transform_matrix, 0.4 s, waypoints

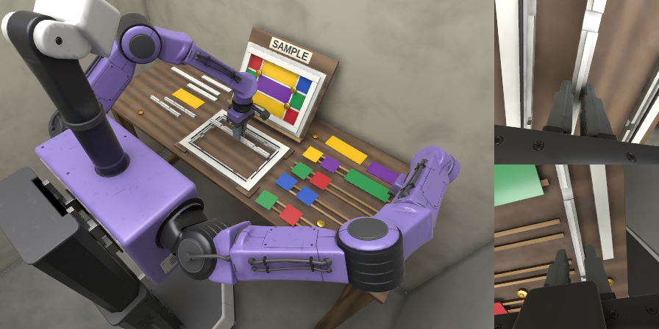R 530 -506 92, 0 0 -100, -1 -100 0, 22. L 493 56 49, -11 2 -99, -99 -3 11, 15. Base. Camera -51 -449 819, 47 40 -79, 65 -76 0
right matrix: 1.000 -0.007 0.002 0.530 -0.007 -1.000 -0.002 -0.506 0.002 0.002 -1.000 0.092; gripper: 0.022
left matrix: 0.024 -0.994 -0.111 0.493 -0.999 -0.027 0.025 0.056 -0.027 0.110 -0.994 0.049; gripper: 0.015
base: 0.000 0.000 0.000

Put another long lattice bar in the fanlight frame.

right matrix: 1.000 -0.007 -0.006 0.518 -0.007 -1.000 0.002 -0.505 -0.006 -0.002 -1.000 0.049; gripper: 0.020
left matrix: 0.024 -0.993 -0.111 0.493 -0.999 -0.027 0.025 0.054 -0.028 0.111 -0.993 0.034; gripper: 0.000
